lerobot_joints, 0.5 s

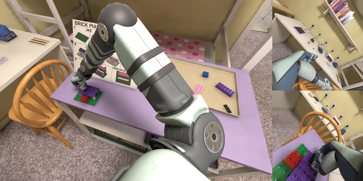R joints 126 6 2 91 -13 -2 -25, 604 -167 46, 0 0 -100, 91 41 0, 0, tips 14 33 90, 16 42 91, 5 36 58, -8 34 51. L joints 150 39 -21 142 -67 50 17, 501 261 257, 78 -62 9, -61 -73 31, 81, tips 13 10 103, 18 -89 104, 3 -89 105, -11 -90 102. Torso joints 624. Base. Head -47 53. Camera 104 -54 589, 40 -44 -80, -74 -68 0
{"right_j1.pos": 125.8, "right_j2.pos": 5.5, "right_j3.pos": 1.6, "right_j4.pos": 90.9, "right_j5.pos": -12.6, "right_j6.pos": -1.7, "right_j7.pos": -24.9, "right_grip.pos": 0, "right_thumb_x.pos": 14.4, "right_thumb_y.pos": 33.3, "right_thumb_z.pos": 90.3, "right_index_x.pos": 16.5, "right_index_y.pos": 42.2, "right_index_z.pos": 91.1, "right_middle_x.pos": 5.5, "right_middle_y.pos": 36.5, "right_middle_z.pos": 57.8, "right_ring_x.pos": -8.4, "right_ring_y.pos": 34.3, "right_ring_z.pos": 51.0, "left_j1.pos": 150.1, "left_j2.pos": 38.5, "left_j3.pos": -20.9, "left_j4.pos": 141.7, "left_j5.pos": -67.1, "left_j6.pos": 49.6, "left_j7.pos": 16.9, "left_grip.pos": 100, "left_thumb_x.pos": 12.6, "left_thumb_y.pos": 10.3, "left_thumb_z.pos": 103.3, "left_index_x.pos": 17.8, "left_index_y.pos": -89.0, "left_index_z.pos": 104.3, "left_middle_x.pos": 3.3, "left_middle_y.pos": -89.5, "left_middle_z.pos": 105.3, "left_ring_x.pos": -10.6, "left_ring_y.pos": -90.1, "left_ring_z.pos": 102.1, "t1.pos": 624.1, "forward.pos": 0.0, "left.pos": 0.0, "turn_left.pos": 0.0, "pan.pos": -47.4, "tilt.pos": 53.2}

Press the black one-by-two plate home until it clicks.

{"right_j1.pos": 122.7, "right_j2.pos": 5.4, "right_j3.pos": 1.6, "right_j4.pos": 89.1, "right_j5.pos": -12.8, "right_j6.pos": -0.8, "right_j7.pos": -25.4, "right_grip.pos": 0, "right_thumb_x.pos": 15.2, "right_thumb_y.pos": 38.9, "right_thumb_z.pos": 86.7, "right_index_x.pos": 17.4, "right_index_y.pos": 36.6, "right_index_z.pos": 87.3, "right_middle_x.pos": 5.5, "right_middle_y.pos": 36.4, "right_middle_z.pos": 55.8, "right_ring_x.pos": -8.4, "right_ring_y.pos": 35.3, "right_ring_z.pos": 49.0, "left_j1.pos": 149.8, "left_j2.pos": 38.0, "left_j3.pos": -20.7, "left_j4.pos": 141.2, "left_j5.pos": -66.6, "left_j6.pos": 49.7, "left_j7.pos": 17.9, "left_grip.pos": 100, "left_thumb_x.pos": 12.6, "left_thumb_y.pos": 10.3, "left_thumb_z.pos": 103.3, "left_index_x.pos": 17.8, "left_index_y.pos": -89.0, "left_index_z.pos": 104.3, "left_middle_x.pos": 3.3, "left_middle_y.pos": -89.5, "left_middle_z.pos": 105.3, "left_ring_x.pos": -10.6, "left_ring_y.pos": -90.1, "left_ring_z.pos": 102.1, "t1.pos": 623.9, "forward.pos": 0.0, "left.pos": -0.1, "turn_left.pos": 0.0, "pan.pos": -47.3, "tilt.pos": 53.2}
